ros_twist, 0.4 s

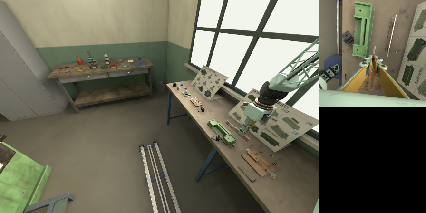R 761 -29 110, -1 -2 -100, 74 -67 1, 5. Base. Camera 54 252 728, 68 38 -63, 49 -87 0

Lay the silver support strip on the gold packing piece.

twist: {linear: {x: 0.064, y: 0.219, z: 0.007}, angular: {x: 0.00, y: 0.00, z: 0.00}}
gripper: {position: 0.000}
cmd_vel: {linear: {x: 0.000, y: 0.000}, angular: {z: 0.000}}
